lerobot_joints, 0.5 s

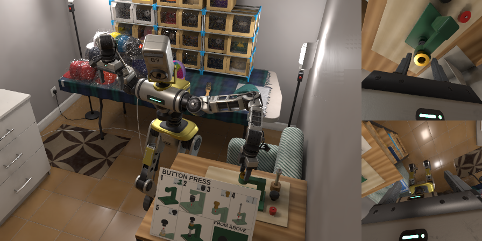R joints 163 16 -122 74 -24 108 -131, 328 -92 455, 0 0 -100, 0 -100 0, 110. L joints 41 114 -46 88 113 -87 111, 267 597 163, 6 -7 -100, 77 64 0, 51. Torso joints 387. Base. Camera 1332 927 1221, -69 -43 -58, -53 85 0
{"right_j1.pos": 163.0, "right_j2.pos": 15.9, "right_j3.pos": -121.9, "right_j4.pos": 74.2, "right_j5.pos": -24.0, "right_j6.pos": 108.4, "right_j7.pos": -131.5, "right_grip.pos": 100, "left_j1.pos": 41.5, "left_j2.pos": 113.9, "left_j3.pos": -45.8, "left_j4.pos": 87.9, "left_j5.pos": 112.6, "left_j6.pos": -87.2, "left_j7.pos": 110.9, "left_grip.pos": 46, "t1.pos": 387.0, "forward.pos": 0.0, "left.pos": 0.0, "turn_left.pos": 0.0}

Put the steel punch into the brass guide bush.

{"right_j1.pos": 163.1, "right_j2.pos": 15.9, "right_j3.pos": -121.9, "right_j4.pos": 74.2, "right_j5.pos": -24.0, "right_j6.pos": 108.4, "right_j7.pos": -131.5, "right_grip.pos": 100, "left_j1.pos": 41.7, "left_j2.pos": 114.8, "left_j3.pos": -44.4, "left_j4.pos": 86.5, "left_j5.pos": 113.1, "left_j6.pos": -89.5, "left_j7.pos": 109.6, "left_grip.pos": 48, "t1.pos": 387.0, "forward.pos": -0.1, "left.pos": 0.0, "turn_left.pos": 0.0}
